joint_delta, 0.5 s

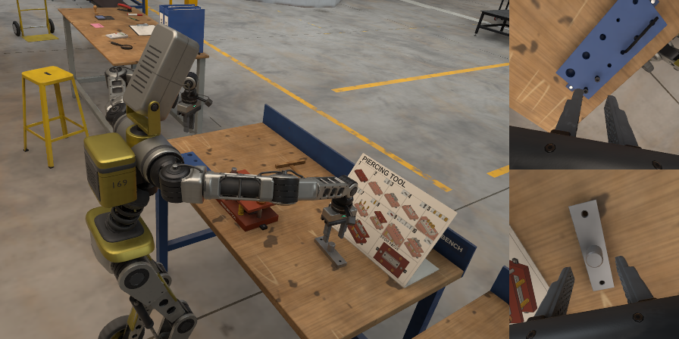R joints 96 38 -121 49 -68 73 105, 573 -378 76, 0 0 -100, -99 14 0, 54. L joints 121 77 -114 113 -81 93 -25, 374 359 192, 0 0 -100, -87 -50 0, 29. Torso joints 413. Base. Camera -392 -1165 1032, 51 69 -51, 83 -55 10

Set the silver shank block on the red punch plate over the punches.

R451488504472501466487500 B500500500
